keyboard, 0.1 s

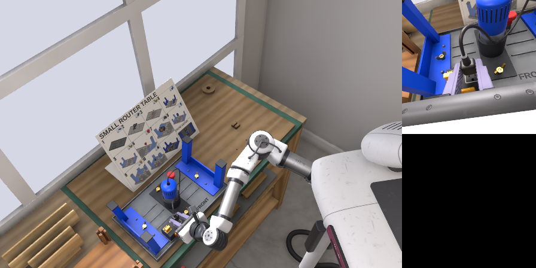R -141 1286 627, -64 50 58, 67 0 74, 25. Base. Camera 1392, -3 78 62, 100 4 0

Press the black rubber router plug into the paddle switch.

> f3 s1 x25
